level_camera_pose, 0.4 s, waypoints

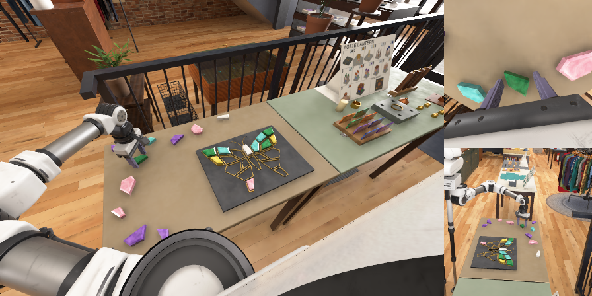R -339 554 413, 1 100 -1, -12 0 -99, 62. Base. Camera 574, 0 76 65, 100 0 0
R415638353501600499488500401062 B500500500

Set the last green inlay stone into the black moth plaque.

R415638353501600500488500401031
